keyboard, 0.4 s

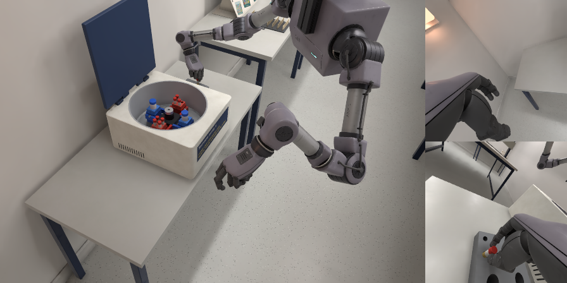R -41 1101 1564, 0 100 0, 55 0 -83, 5, tips 15 31 125, 21 58 126, 5 44 74, -11 40 66, -27 37 60. L 91 782 617, 0 100 -1, 95 0 32, 62, tips 15 -8 125, 24 -85 125, 5 -85 126, -11 -40 66, -27 -38 59. Base. Camera 1183, 3 71 70, 100 -4 0

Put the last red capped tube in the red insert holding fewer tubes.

R> r5 x5 thumb 1 9 -3 index 0 -8 -4 middle 0 0 -3 ring 0 0 -2 little 0 0 -3
